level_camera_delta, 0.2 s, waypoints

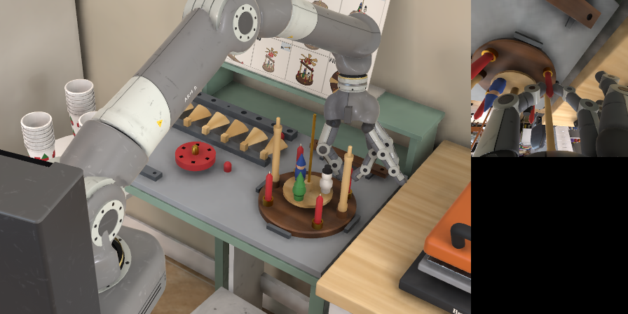R 254 991 1310, 2 95 -31, 96 -10 -24, 8, tips 0 -17 175, 30 94 176, 0 14 178, -30 108 170. Camera 1095, 1 59 81, 100 -2 0

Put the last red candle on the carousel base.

R500501500500500500492t500504498i500500500m500494498r500501499
